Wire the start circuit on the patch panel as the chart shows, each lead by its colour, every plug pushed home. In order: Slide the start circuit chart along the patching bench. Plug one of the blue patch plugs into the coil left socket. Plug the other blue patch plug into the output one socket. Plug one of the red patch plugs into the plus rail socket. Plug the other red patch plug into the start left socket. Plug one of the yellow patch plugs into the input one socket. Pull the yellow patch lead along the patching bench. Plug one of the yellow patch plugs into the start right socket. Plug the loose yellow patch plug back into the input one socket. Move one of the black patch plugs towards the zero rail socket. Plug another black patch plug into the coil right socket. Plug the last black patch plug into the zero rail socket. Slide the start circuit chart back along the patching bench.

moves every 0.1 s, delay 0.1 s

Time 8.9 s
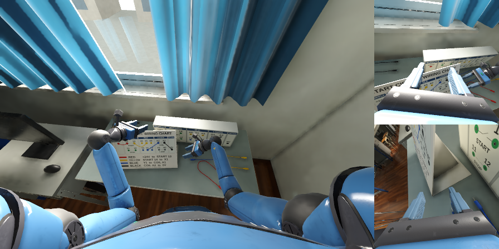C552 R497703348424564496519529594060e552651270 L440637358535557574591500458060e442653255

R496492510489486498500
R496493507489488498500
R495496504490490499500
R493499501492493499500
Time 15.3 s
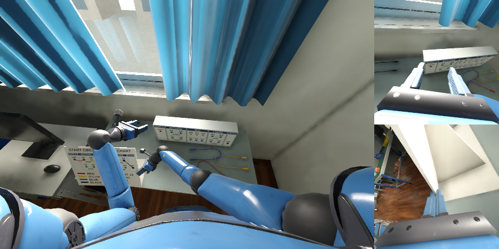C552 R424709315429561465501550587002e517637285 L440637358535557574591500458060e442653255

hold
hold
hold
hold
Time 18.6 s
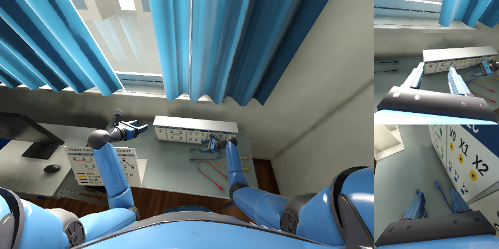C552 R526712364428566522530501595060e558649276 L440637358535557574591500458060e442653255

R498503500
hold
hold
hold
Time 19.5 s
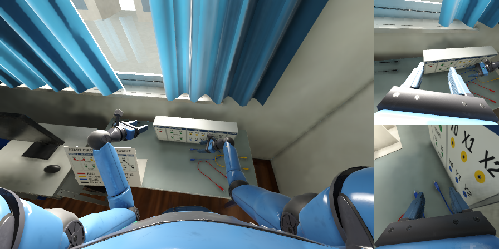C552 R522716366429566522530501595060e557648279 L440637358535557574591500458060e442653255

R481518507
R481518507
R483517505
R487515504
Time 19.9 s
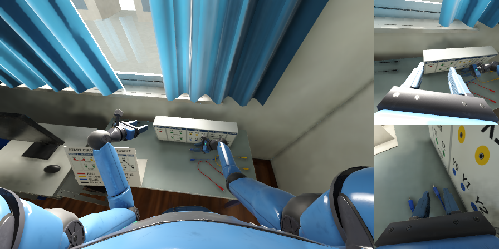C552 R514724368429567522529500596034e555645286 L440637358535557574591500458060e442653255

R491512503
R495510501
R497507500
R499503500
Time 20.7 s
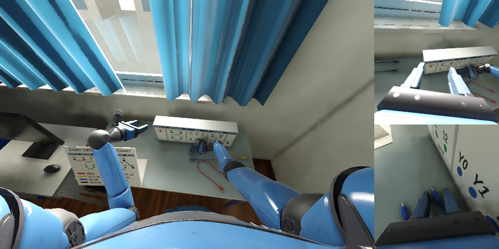C552 R509731370429567522529499596034e553640296 L440637358535557574591500458060e442653255

hold
hold
hold
hold
hold
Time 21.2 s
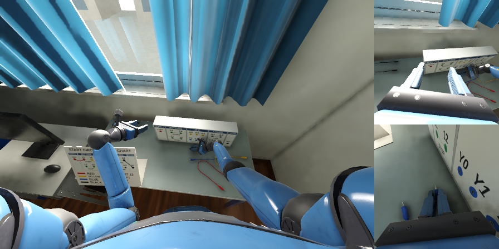C552 R509731370429567522529500596011e553640297 L440637358535557574591500458060e442653256

hold
hold
hold
R502493500
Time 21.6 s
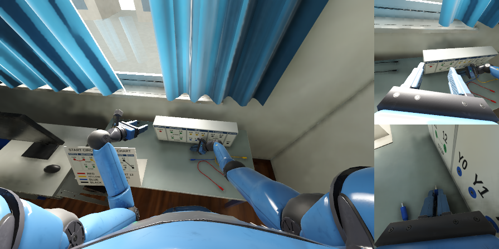C552 R509731370429567522529499596011e553640296 L440637358535557574591500458060e442653255

R504486500
R506482498499502500500
R508481497498505501500
R511482496497509502500
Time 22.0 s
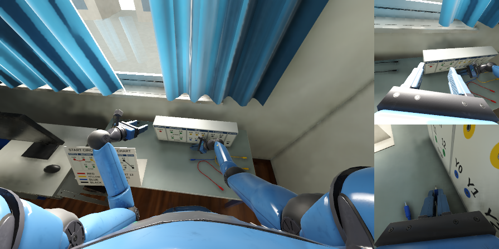C552 R511726370429567522530500595011e554644289 L440637357535557574591500458060e442653255

R512485496497512503500
R512487497496515504500
R513489497495516504500
R513490497496517504500
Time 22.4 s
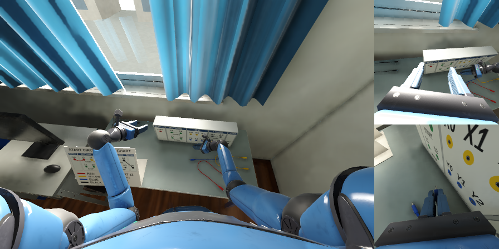C552 R516719368431566531546507588011e555649277 L440637358535557574591500458060e442653255

R513491497496517504500
R513490497496516504500
R514490497496516505500
R514490497496517505500
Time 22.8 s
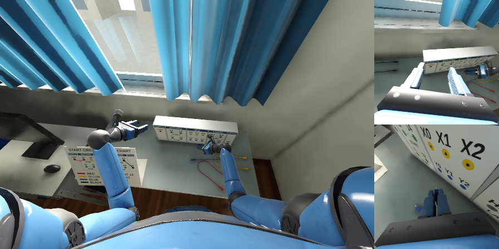C552 R522715367437565543566515573011e555652266 L440637358535557574591500458060e442653255

R514490497496517505500
R514490497497517505500
R514491497497516505500
R513491496497516506500
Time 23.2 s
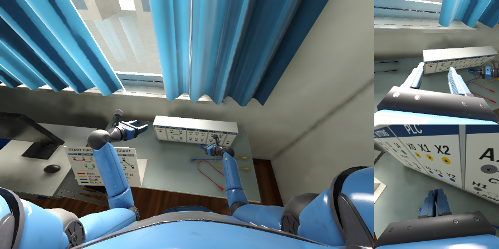C552 R528711366445563555581525553011e555653256 L440637358535557574591500458060e442653255

R514490496497517506500
R514490497498517505500
R514490497498516506500
R514490496498516506500
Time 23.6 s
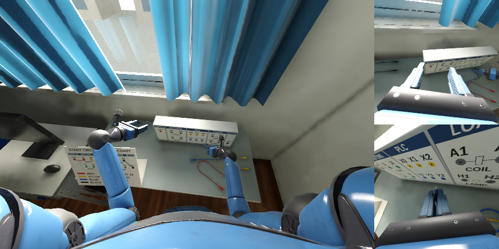C552 R535706364456561566590535527011e554654246 L440637358535557574591500458060e442653255

R515490496498517506500
R515491497498516506500
R514491498499515506500
R513491501499514505500
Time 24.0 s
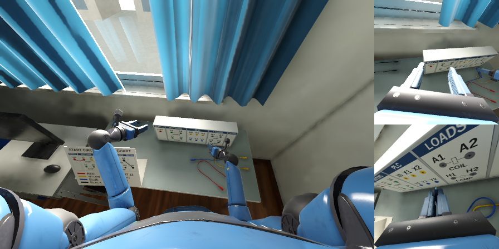C552 R541702363466560573590543506011e554653242 L440637358535557574591500458060e442653255

R510493504499511504500
R507496508500507503500
R505497511500504502500
R503499510
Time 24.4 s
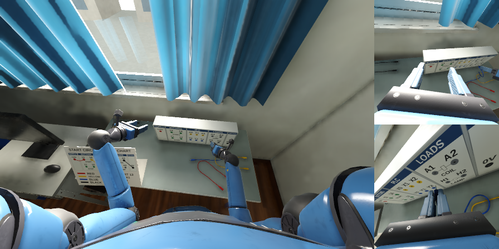C552 R545699364475558577587549491011e554653240 L440637358535557574591500458060e442653255

R501500507
hold
R500499500
hold
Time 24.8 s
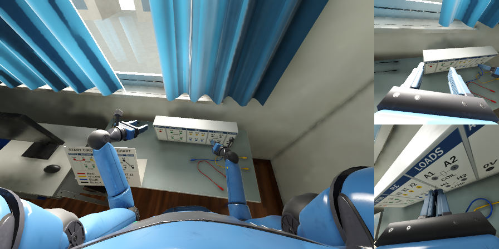C552 R546699367475558577586550490011e554654243 L440637358535557574591500458060e442653255

hold
hold
hold
hold
R501500503
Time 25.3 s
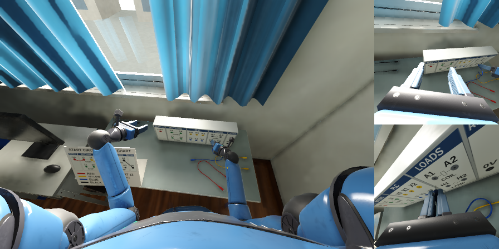C552 R546699367475558577586550490011e554653243 L440637358535557574591500458060e442653255

R501500506501500500500
R501500508
R501501508
R501500508
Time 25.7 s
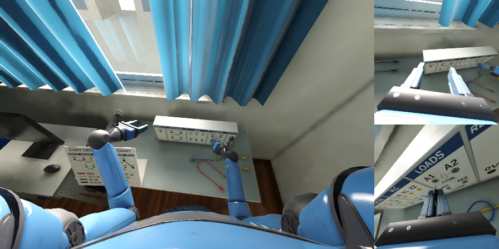C552 R547699370475558578586550490011e554654245 L440637358535557574591500458060e442653255

R501500507
R501500507
R501500507
R501499507
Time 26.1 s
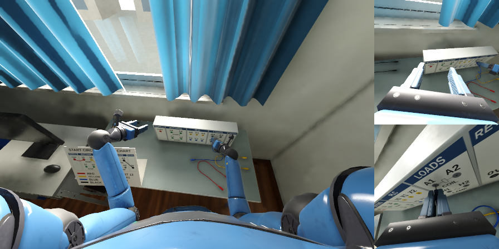C552 R547699373475558578586550490011e554654249 L440637358535557574591500458060e442653255

R501500507
R501500509
R501500510
R501500511
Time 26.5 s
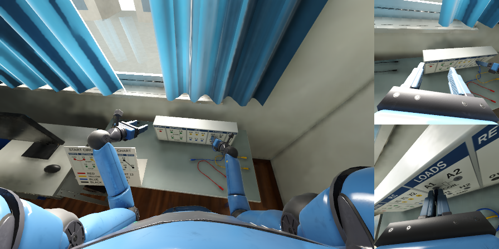C552 R547699376475558577586550490011e555654253 L440637358535557574591500458060e442653256

R502500512
hold
hold
R500500503502501499500
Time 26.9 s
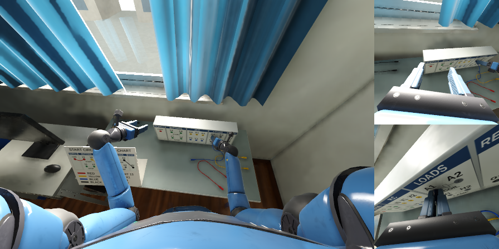C552 R547699377475559577586550490011e555654254 L440637358535557574591500458060e442653256

R500499499
R500499498
hold
hold
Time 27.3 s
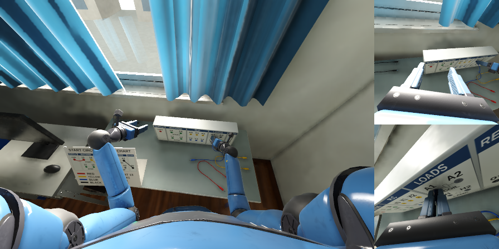C552 R547699376476558578586550490011e555654251 L440637357535557574591500458060e442653255

hold
R500499498500500500519
hold
hold
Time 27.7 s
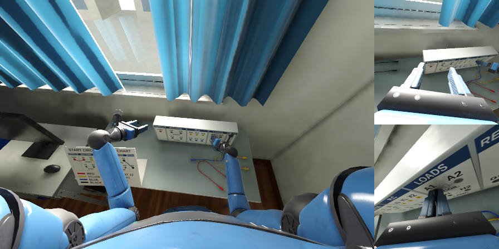C552 R547699376476558578586549490011e555654252 L440637357535557574591500458060e442653255

hold
hold
R500500500
R501498497
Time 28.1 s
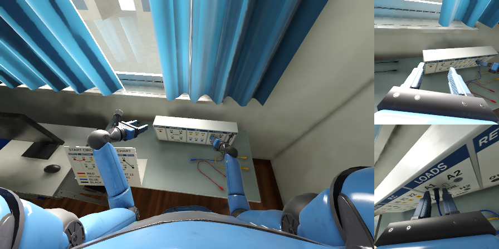C552 R547699376476558578586550490030e555654252 L440637358535557574591500458060e442653255

R503494489
R504489481500500500530
R504485476501499500500
R501485474501496499500
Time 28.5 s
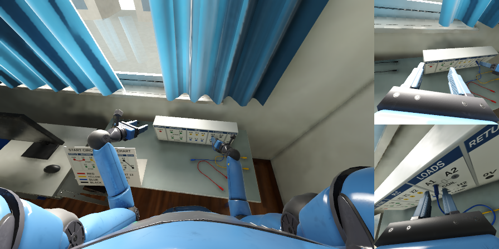C552 R549696370475558578586549491030e554654246 L440637357535557574591500458060e442653255

R497487473501493497500
R493489474501490496500
R490492476502486495500
R488496479502484495500
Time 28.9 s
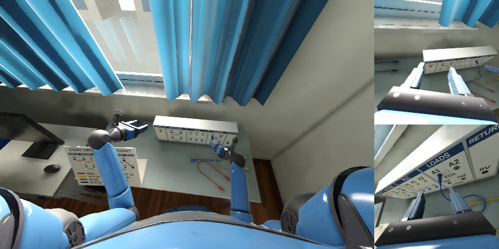C552 R547690358469558576589545502060e552653236 L440637358535557574591500458060e442653255

R486499481503483495500
R487500483504483494500
R487501484504483494500
R487503486503482495500
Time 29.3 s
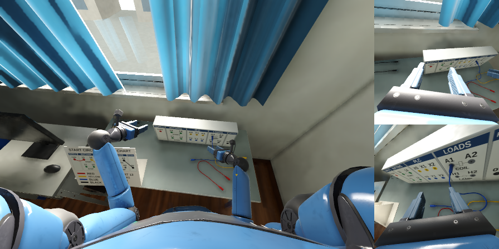C552 R541690350455557569589536527060e551652232 L440637358535557574591500458060e442653255

R488505488503482495500
R488506490504483495500
R488508490505483496500
R488509492505483496500
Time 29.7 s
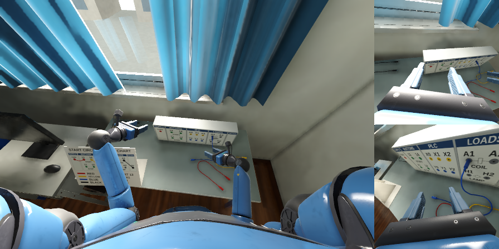C552 R536692345443558558581527552060e551652233 L440637358535557574591500458060e442653255

R489510493505483496500
R489511494505483496500
R490513496505483496500
R490515498505483496500
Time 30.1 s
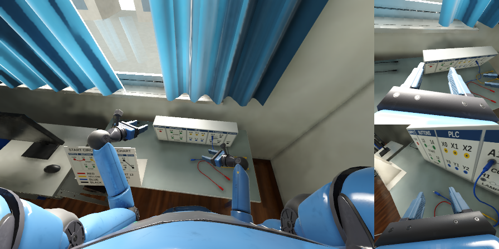C552 R531697342433557547566518573060e552653237 L440637358535557574591500458060e442653255

R490516499505483497500
R490517501506483497500
R491520504506483497500
R491522506505484497500
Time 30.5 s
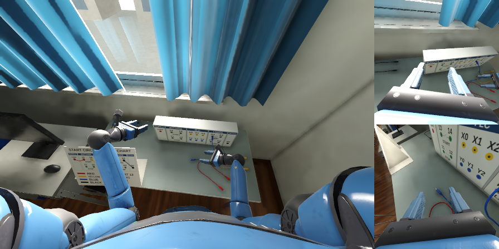C552 R526705342425557533545508589060e554654245 L440637358535557574591500458060e442653255

R490522507505487498500
R490522507504490499500
R491520506502493499500
R492515504501496499500
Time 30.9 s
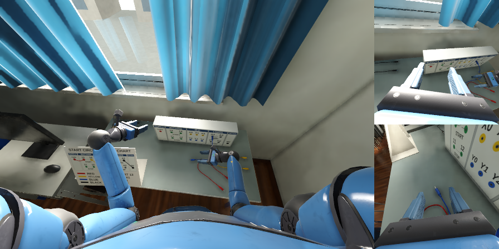C552 R522715345421557523528501596060e556653257 L440637358535557574591500458060e442653255

R494509502
R497505501
hold
hold
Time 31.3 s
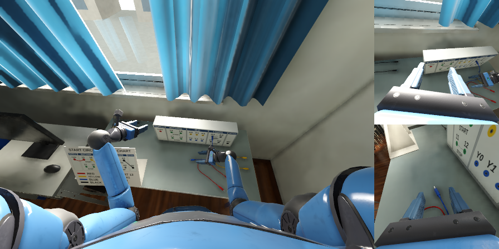C552 R520718346421557521526500597060e556653261 L440637358535557574591500458060e442653255

hold
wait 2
R495505501500498500472
R490512502500495500500
R486516504500492500500
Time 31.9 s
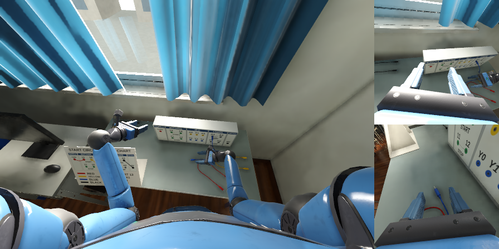C552 R518720346420557519523500597060e556653262 L440637358535557574591500458060e442653255

R485518504500491500500
R486516503500493500500
R489514501500495500500
R493511500500497499500
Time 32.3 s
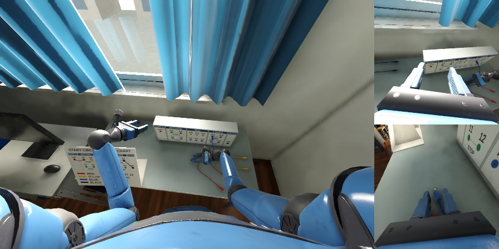C552 R512727347418557510512500599032e556650274 L440637357535557574591500458060e442653255

R496509500
R498506500500499500500
R499503501
R500502500
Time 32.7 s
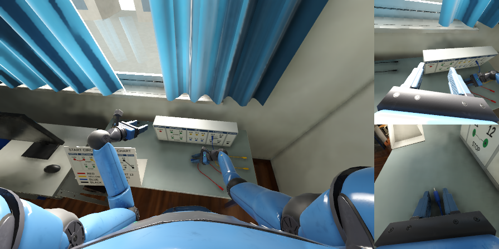C552 R510731348418557508510500600032e556648280 L440637358535557574591500458060e442653255

hold
hold
R500501500500500499468
hold
hold
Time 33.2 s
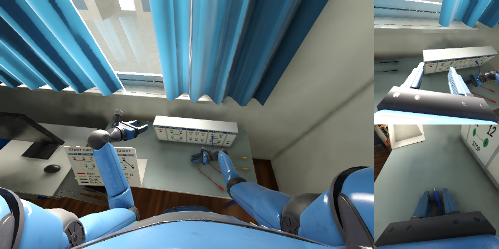C552 R510731348418557508510500600032e556648281 L440637358535557574591500458060e442653255

hold
hold
hold
hold
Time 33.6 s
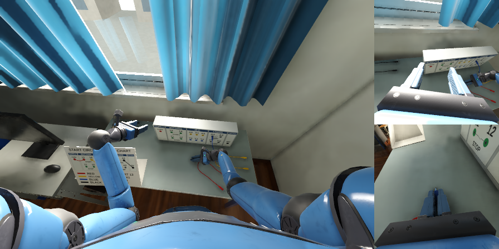C552 R510731348418557508510500600011e556648281 L440637358535557574591500458060e442653255

hold
R502493501500501500500
R504485501501502500500
R504482501502503501500
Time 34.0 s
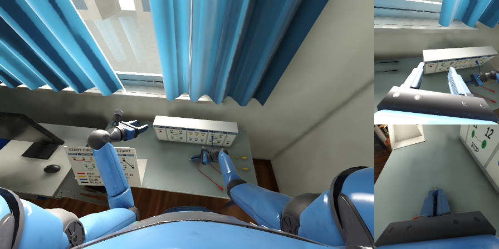C552 R511729348419557509511500599011e556648279 L440637357535557574591500458060e442653255

R504483502504506502500
R502487504505510502500
R501491506506513503500
R500495507507515503500
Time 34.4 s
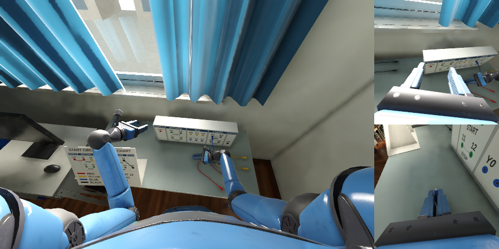C552 R512722350419554524524493597011e555652266 L440637358535557574591500458060e442653255

R500497508507516503500
R500497508506517503500
R500496508505517503500
R501497508505517504500
